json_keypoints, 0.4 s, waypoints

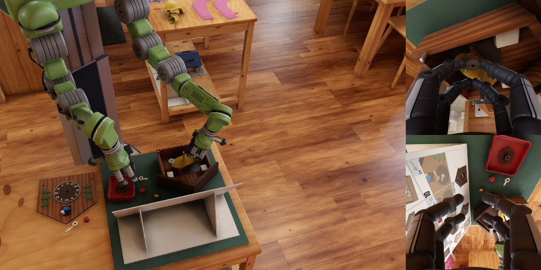R 570 -262 224, 13 22 -97, -86 51 0, 29, tips 19 -22 147, 18 22 147, -18 22 147, -18 -23 146. L 573 54 73, -31 -25 -92, 62 -78 0, 17, tips 18 16 146, 18 -17 146, -18 -7 146, -18 3 146. Base. Camera 1287 -717 1277, -45 53 -72, 74 68 3
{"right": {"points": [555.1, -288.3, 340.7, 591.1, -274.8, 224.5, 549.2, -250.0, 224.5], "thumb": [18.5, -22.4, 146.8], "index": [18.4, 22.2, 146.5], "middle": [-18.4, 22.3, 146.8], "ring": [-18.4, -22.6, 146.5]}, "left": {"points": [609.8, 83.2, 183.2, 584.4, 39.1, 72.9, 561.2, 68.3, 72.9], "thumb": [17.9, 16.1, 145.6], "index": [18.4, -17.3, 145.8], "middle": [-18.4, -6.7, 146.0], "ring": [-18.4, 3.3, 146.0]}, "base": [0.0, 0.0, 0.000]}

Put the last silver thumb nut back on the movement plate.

{"right": {"points": [555.2, -286.5, 340.7, 591.5, -274.1, 224.4, 549.0, -249.1, 224.2], "index": [18.4, 22.6, 147.0], "middle": [-18.4, 22.5, 146.9], "ring": [-18.4, -22.5, 147.0]}, "left": {"points": [609.6, 82.1, 182.7, 585.3, 38.4, 72.0, 561.3, 68.0, 72.1], "thumb": [17.9, 17.1, 145.6], "index": [18.4, -18.5, 146.0], "middle": [-18.4, -7.8, 146.1], "ring": [-18.4, 4.5, 146.1]}, "base": [0.0, -0.1, 0.000]}
